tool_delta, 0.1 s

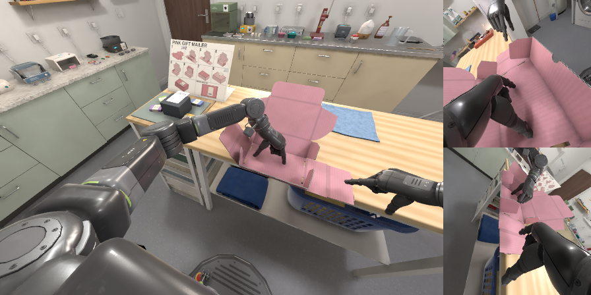R 423 446 205, 0 98 19, -65 -15 75, 71, tips 15 -12 123, 16 106 124, 6 43 74, -10 40 66, -21 39 60. L 181 490 388, -2 100 -8, -93 1 36, 71, tips 15 13 123, 15 -103 124, 6 -43 74, -10 -40 66, -22 -39 59. Base. Head 24 44. Camera 1353, -2 74 68, 100 3 0

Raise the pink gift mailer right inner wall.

R518449501492497502499t500500500i500500499m500500500r500500500l500500500 L501502511499501500485t499490503i500512502m500500500r500500500l500499500 B500500500
